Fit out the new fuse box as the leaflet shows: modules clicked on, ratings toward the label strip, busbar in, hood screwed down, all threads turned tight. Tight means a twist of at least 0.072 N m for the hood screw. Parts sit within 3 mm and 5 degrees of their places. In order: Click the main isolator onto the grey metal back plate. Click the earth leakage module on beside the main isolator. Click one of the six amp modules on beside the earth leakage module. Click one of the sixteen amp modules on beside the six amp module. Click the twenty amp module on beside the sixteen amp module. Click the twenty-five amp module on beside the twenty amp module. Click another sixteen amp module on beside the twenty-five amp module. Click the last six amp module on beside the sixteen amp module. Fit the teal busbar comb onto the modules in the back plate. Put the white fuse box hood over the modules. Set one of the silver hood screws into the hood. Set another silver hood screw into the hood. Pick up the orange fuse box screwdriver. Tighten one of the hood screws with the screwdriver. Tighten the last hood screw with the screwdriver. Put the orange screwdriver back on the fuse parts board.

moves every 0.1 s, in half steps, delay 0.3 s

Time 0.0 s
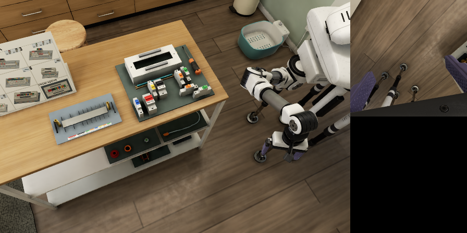C563 R621730327509599486402511517110e604723409

hold
R500498500
R500490500e500492500
R500482500e500482500
R500472500e499470501
R500464500e499464501
R500456500e500456500
R500450500e504452499
R500448500e506452497
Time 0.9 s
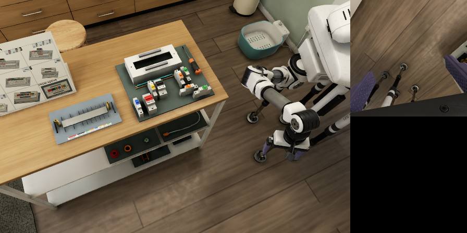C563 R621726327509599486402511517110e604719409

R501452499e503456497
R501456499e500456500
R500458500e499456501
R499456501e499456501
R500454500e500456500
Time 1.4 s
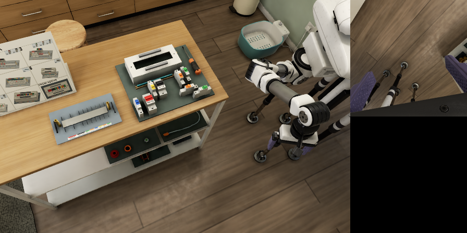C563 R621713327509599486402511517110e604707409

R500454500e500454500
R500454500e500454500
R500454500e500454500
R500456500e500456500
R500458500e499458501
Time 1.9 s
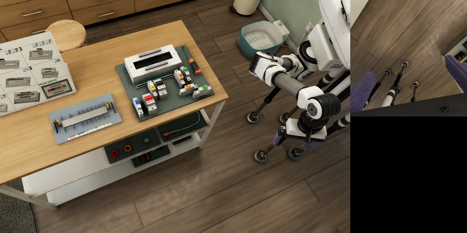C563 R621702327509599486402511517110e604696409

R500458500e499456501
R500454500e500454500
R500454500e500454500
R500454500e500454500
R500454500e500454500
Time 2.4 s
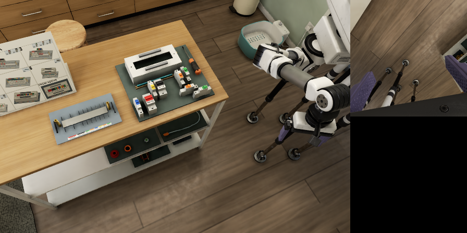C563 R621690327509599486402511517110e604684409

R500454500e500454500
R500454500e500454500
R500454500e500454500
R500456500e500454500
R500456500e500456500
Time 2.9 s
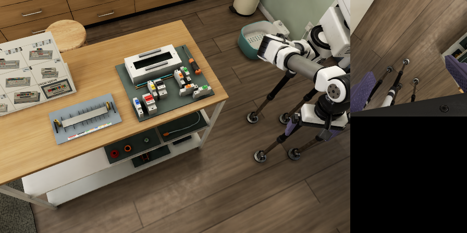C563 R621678327509599486402511517110e604672409

R500458500e500458500
R500462500e499460501
R500470500e494464503
R500478500e494474503
hold
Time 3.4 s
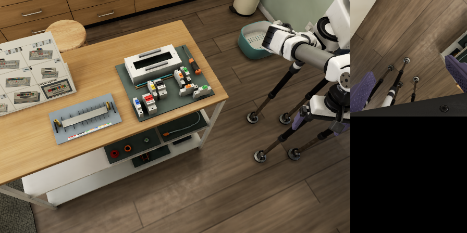C563 R621667327509599486402511517110e604660409

hold
hold
hold
hold
R500498500
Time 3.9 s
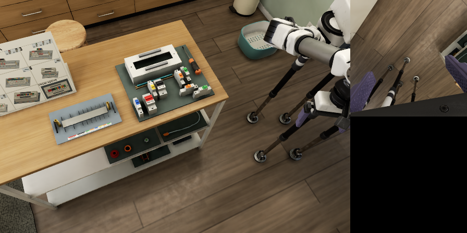C563 R621662327509599486402511517110e603655409

B500502499
B501504498
B501506496
B502507495
B502509494
B502511493
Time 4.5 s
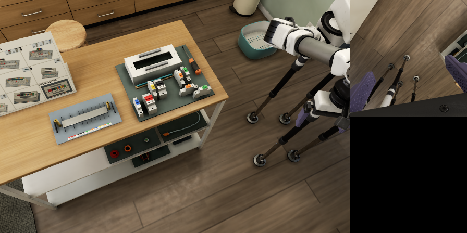C563 R621662327509599486402511517110e603655409

B502513492
B503515490
B503517489
B503518488
B504520488
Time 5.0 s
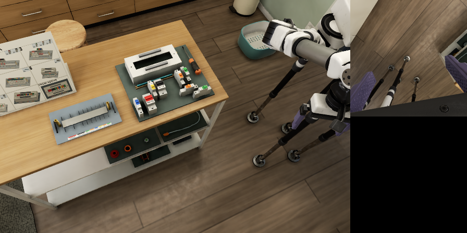C563 R617662325508599486403511520110e602655407

B505522486
B505523485
B505525484
B505526483
B505528482
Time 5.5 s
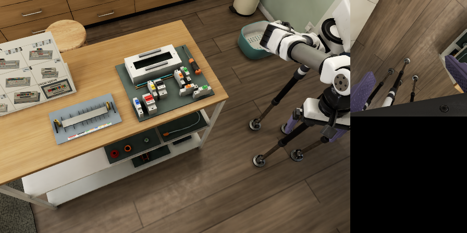C563 R610662320508599486403511524110e599655403

B506530481
B507532480
B507533479
B507534478
B507535477
